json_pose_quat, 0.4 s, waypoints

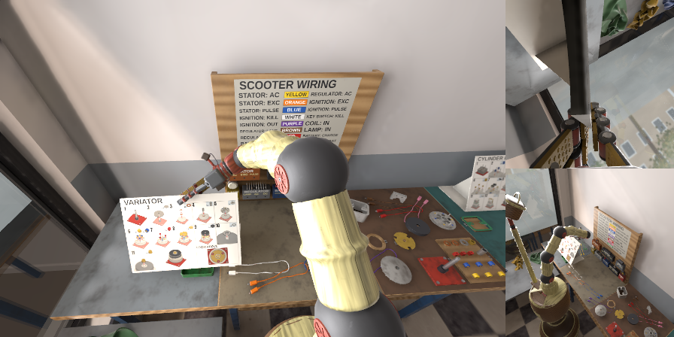R 582 289 310, -10 88 -47, -85 17 50, 2. Base. Camera 60 170 863, 73 -21 -65, -27 -96 0
{"arm": {"position": [0.582, 0.289, 0.310], "rotation": [0.212, -0.442, 0.734, 0.470], "gripper": 0.002}, "base": [0.000, 0.000, 0.000]}

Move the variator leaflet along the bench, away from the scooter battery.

{"arm": {"position": [0.588, 0.453, 0.307], "rotation": [0.211, -0.435, 0.739, 0.469], "gripper": 0.000}}
